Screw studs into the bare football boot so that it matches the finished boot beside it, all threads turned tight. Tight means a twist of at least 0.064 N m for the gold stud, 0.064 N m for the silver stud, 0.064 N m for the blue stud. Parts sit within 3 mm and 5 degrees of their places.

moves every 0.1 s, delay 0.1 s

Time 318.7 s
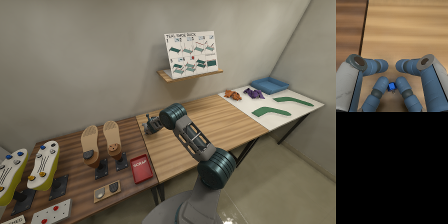C540 R460693426472572563585549483025t500478657i522500657m500522657r479500657e506591349

R514500471496500499500
R515500472496501498500
R514500471496500498500
R513500471496500498500
R514500471496500498500
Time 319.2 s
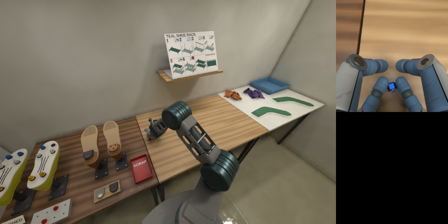C540 R467693411474577559587545479025t500478657i522500657m500522657r479500657e510583343

R514500471496500498500
R514501471496500498500e509490486
R514501471496500498500e508492485
R514500471496500498500
R514500471496500498500
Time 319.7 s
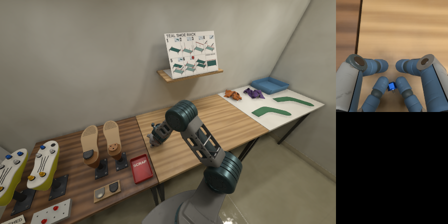C540 R475693395476581553588541476025t500478657i522500657m500522657r479500657e513578335

R513501472496500498500
R512500475496500499500
R510500479497500499500
R508500485498500499500
R505500490
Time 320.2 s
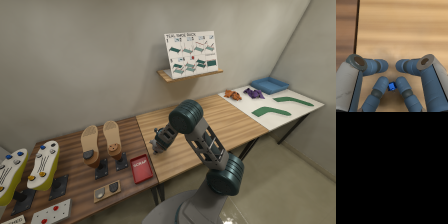C540 R481694381478585548589538474025t500478657i522500657m500522657r479500657e516573329

hold
hold
R500500500
hold
hold
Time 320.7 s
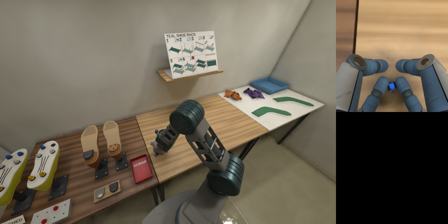C540 R483694379479585548589537474025t500478657i522500657m500522657r479500657e517572328

hold
hold
R499498502
R497494505
R497487505
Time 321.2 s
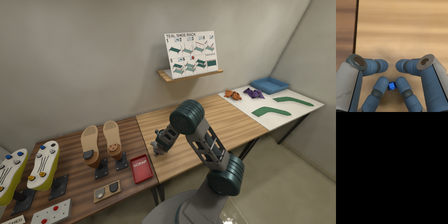C540 R483693379479585548589537474025t500478657i522500657m500522657r479500657e517572328

R499480504t500494500i506500500m500506500r493500500
R502475504500497498500t500493500i508500500m500507500r492500500
R504472506501494495500t500494500
R508470509502490492500
R511469510503487490500i501500500
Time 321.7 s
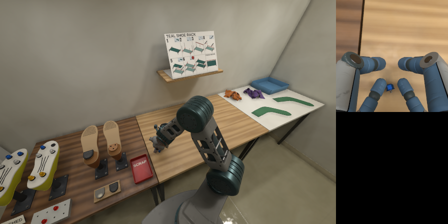C540 R483683382479586547591534478037t500472657i528500657m500528658r472500657e523566325

R512468510504485490500
R512468510504485490500
R512469511504485489500
R512469511504486489500
R512468511504486489500
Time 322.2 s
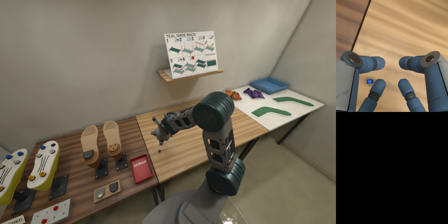C540 R489666387483586548598518504039t500471657i530500657m500529658r471500657e535559319

R512468511504485490500
R512469510504485490500
R512469510504485489500
R512468510504486489500
R512468511504486489500
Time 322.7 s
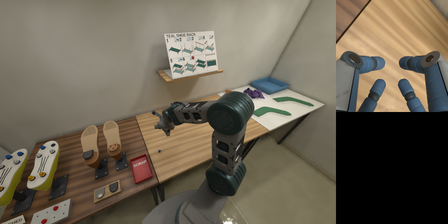C540 R495650392486585550595498531039t500471657i530500657m500529658r471500657e543555313

R513468511503486489500
R512469511503485489500
R511471510504486490500
R510474508504488491500
R508480506502491493500
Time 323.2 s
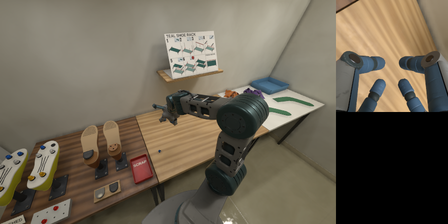C540 R502634398489584552582478553039t500471657i530500657m500529658r471500657e549554309

R505486505501494496500
R502494503501497498500
hold
hold
hold
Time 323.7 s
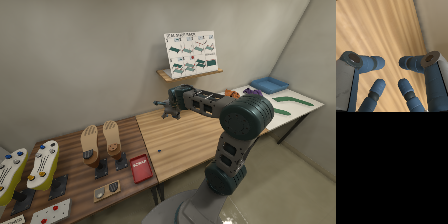C540 R504627400489584554574471561039t500471657i530500657m500529658r471500657e550554308

hold
B500500499
B499500494
B497500486
B495500477
B494500470
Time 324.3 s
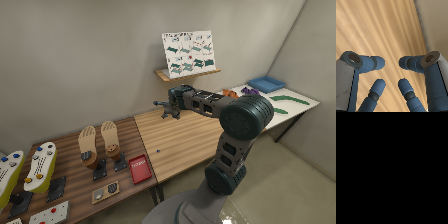C540 R504627400489584554574471560039t500471657i530500657m500529658r471500657e549554308

R501500500 B493500463
R501500500 B491500457
B490500451
B489501445
R501500500 B488501439
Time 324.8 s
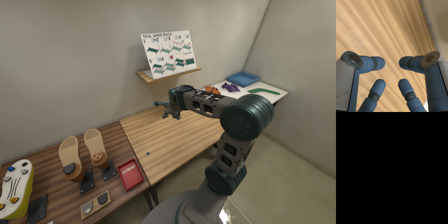C540 R505627400489584554574471560039t500471657i530500657m500529658r471500657e549554309

B486501435
B485501431
B485501426
B484501422
B483501420
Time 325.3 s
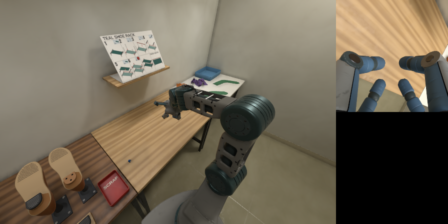C540 R505627400489584554574471560039t500471657i530500657m500529658r471500657e548554309

B483501418
B483502416
R500500501 B483502415
B483502416
B483502418
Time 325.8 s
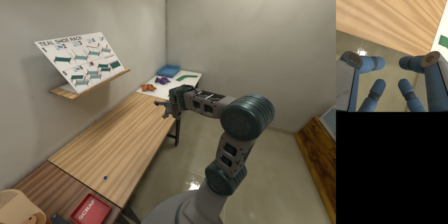C540 R505627400489584554574471560039t500471657i530500657m500529658r471500657e548554309

B483502419
B483502421
B484502423
B485502427
B486501431
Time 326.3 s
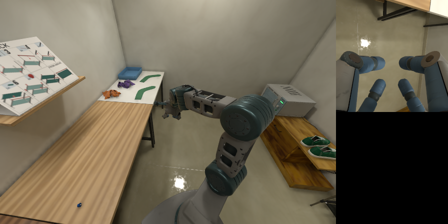C540 R505627400489584554574471560039t500471657i530500657m500529658r471500657e548554309

B487501436
B487501439
R499500500 B488501444
B490501450
B492501457
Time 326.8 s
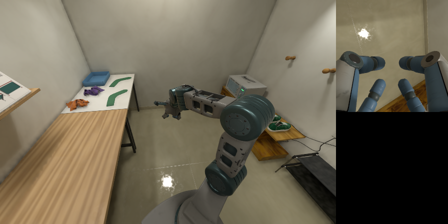C540 R505627400489584554574471560039t500471657i530500657m500529658r471500657e549554309

B493501463
B494501470
R499500499 B495501477
B497501485
B498501492
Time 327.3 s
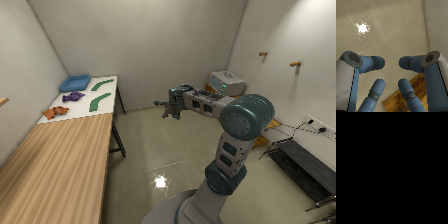C540 R505627400489584554574471560039t500471657i530500657m500529658r471500657e550554308

B498501497
B493501499
B485501500
R500499499 B476501502
B468500505
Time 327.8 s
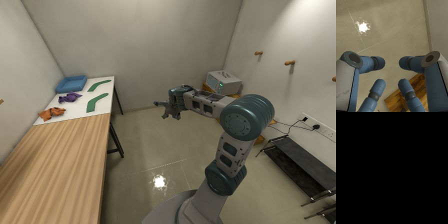C540 R505628400489584553574471560039t500471657i530500657m500529658r471500657e549554308

B461500507
B454500506
B448500505
B443500505
B439499504
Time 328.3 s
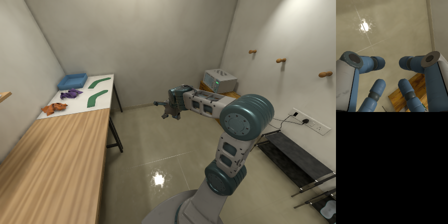C540 R504627400489584554574471560039t500471657i530500657m500529658r471500657e549554310

B435499504
B432499503
B430499502
B429499501
B430499501
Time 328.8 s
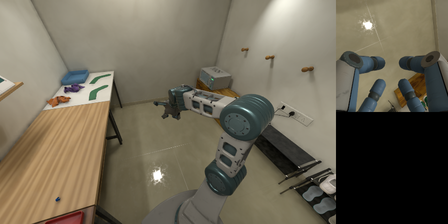C540 R504627400489584554574471560039t500471657i530500657m500529658r471500657e548554311

B431499500
B433499499
B436499498
B441499498
B446499498
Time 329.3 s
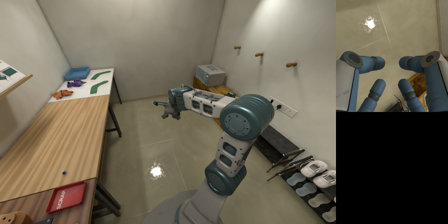C540 R504627400489584554574471560039t500471657i530500657m500529658r471500657e548554311

B451500498
B457500497
B465500498
B473500500
B480500500
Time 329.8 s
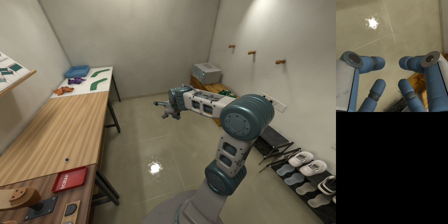C540 R504627400489584554574471560039t500471657i530500657m500529658r471500657e549554309

B488500500
B496500501
B502500505
B505500513
B508500522
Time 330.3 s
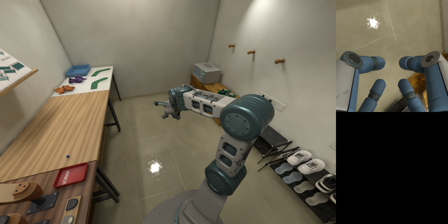C540 R504627400489584554574471560039t500471657i530500657m500529658r471500657e550554307

B510500530
B513500537
R499500500 B516500543
B518500550
B520501557
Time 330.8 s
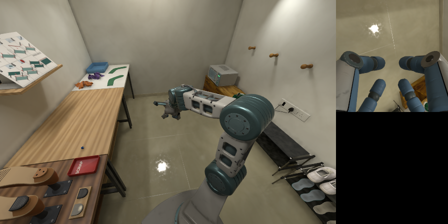C540 R504627400489584554574471560039t500471657i530500657m500529658r471500657e551554306

B522501563
R499500500 B524501567
R499500500 B526501572
B527502577
B528502581
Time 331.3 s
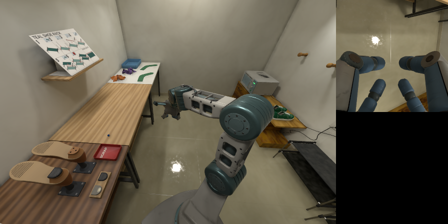C540 R504627400489584554574471560039t500471657i530500657m500529658r471500657e552554306

B529502582
B530502583
B530502585
R499500500 B530503585
B530503585
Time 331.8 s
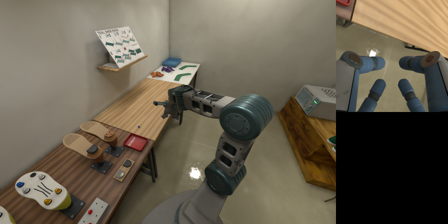C540 R504627400489584554574471560039t500471657i530500657m500529658r471500657e552554305

B530503582
B529502578
B527502574
B526502571
B524502568
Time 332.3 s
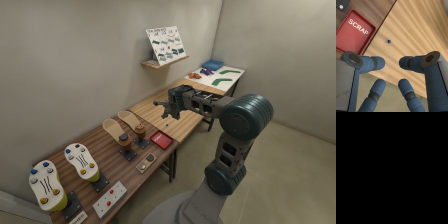C540 R504627400489584554574471560039t500471657i530500657m500529658r471500657e551554306

B523502562
R501500499 B521502556
B518501549
B516501543
B513501537
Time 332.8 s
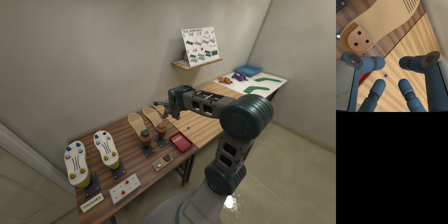C540 R504628399489584554574471560039t500471657i530500657m500529658r471500657e551554307

B511501530
R501500500 B508501522
B505501514
R502500500 B502501507
hold
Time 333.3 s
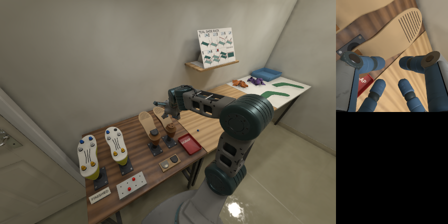C540 R504628400489584554574471560039t500471657i530500657m500529658r471500657e550554307

hold
hold
R507501503499497499500 B500500500
R517503507499494498500
R529506513498490497500
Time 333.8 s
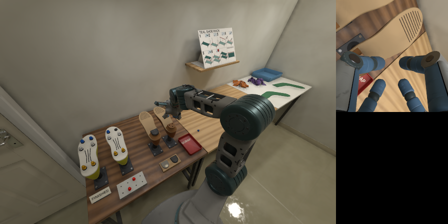C540 R506628400489584553572470563039t500471657i530500657m500529658r471500657e550554308

R537508517497486495500
R543508520496483494500
R545509521496482494500
R546509520496482494500
R545509520497483494500
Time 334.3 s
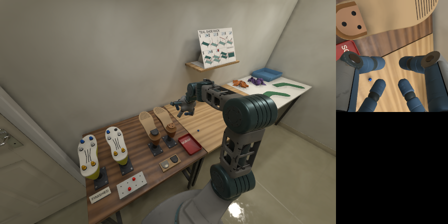C540 R526632410484588544549469581039t500471657i530500657m500529658r471500657e554555313

R544511520497483495500
R542514519496483494500
R538518517496482494500
R532521515497482494500
R525522511497483494500
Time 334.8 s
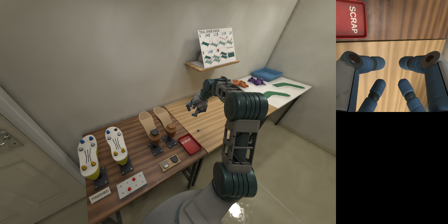C540 R548640419481593532518471594039t500471657i530500657m500529658r471500657e561561327

R518521508497483494500
R513520506496483494500e506517521
R512522505496483494500e505517520
R510524504497483494500e503516518
R508526504497483494500
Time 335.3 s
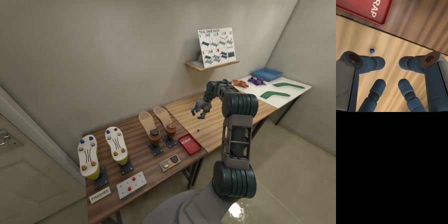C540 R557651422483597520485478596039t500471657i530500657m500529658r471500657e565569339

R507527503497483493500
R508528503496482493500
R507528502496482493500
R506529502496483494500
R506529502497483494500
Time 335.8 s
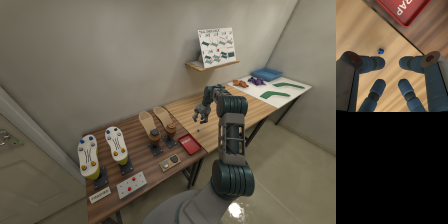C540 R561666423489599508453487587039t500471657i530500657m500529658r471500657e564578349

R506528502497483494500
R505526502497484494500
R505524502497485494500
R504518502498489495500
R502512501499493497500
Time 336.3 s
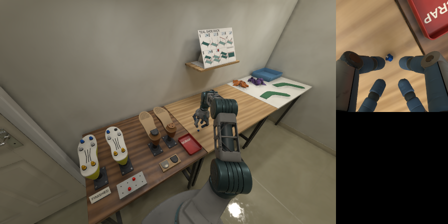C540 R564679424498600501429498570039t500471657i530500657m500529658r471500657e562586356

R501505500500496498500
hold
R500500500
hold
hold
R507501494
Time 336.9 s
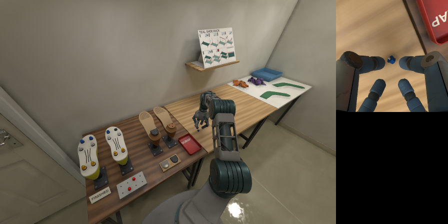C540 R565682424500600500426500567039t500471657i530500657m500529658r471500657e560588358

R513503489
R515504487
R511505490
R505506495
R502506498e503505499
